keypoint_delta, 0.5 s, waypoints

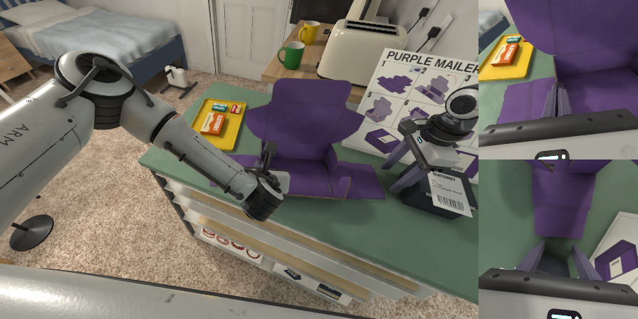R 442 471 306, 1 100 0, 14 -1 99, 68. L 64 479 353, 9 64 76, 99 -1 -11, 2. Base. Head 8 52. Camera 498, 0 79 62, 100 0 0

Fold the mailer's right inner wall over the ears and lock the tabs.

R500508503501500499502500499 L499518502496507495505507494 B500500500
